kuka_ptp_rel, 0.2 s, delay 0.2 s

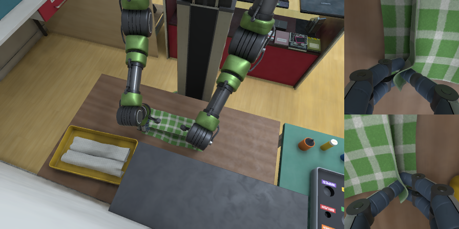R joints -11 9 61 9 -109 14, 409 -137 35, 0 0 -100, 100 -4 0, 0, tips 0 -5 146, 12 5 147, -12 4 147. L joints -15 11 58 8 -108 12, 416 116 34, 0 0 -100, -100 5 0, 0, tips 0 6 146, 12 -4 147, -12 -4 147. Torso joints 833. Base. Camera 763 120 902, -45 -16 -88, -29 96 -2

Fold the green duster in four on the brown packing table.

R: PTP_REL {A1 0.05, A2 0.21, A3 -0.98, A4 -0.07, A5 0.77, A6 -0.18}
R: SET_thumb({thumb_x 0.0, thumb_y -4.0, thumb_z 1.9})
R: SET_index({index_x 0.0, index_y 3.1, index_z 1.3})
R: SET_middle({middle_x 0.0, middle_y 3.1, middle_z 1.2})
L: PTP_REL {A1 -0.05, A2 0.35, A3 -1.14, A4 0.00, A5 0.79, A6 -0.07}
L: SET_thumb({thumb_x 0.0, thumb_y 3.8, thumb_z 2.1})
L: SET_index({index_x 0.0, index_y -2.9, index_z 1.5})
L: SET_middle({middle_x 0.0, middle_y -3.3, middle_z 1.9})
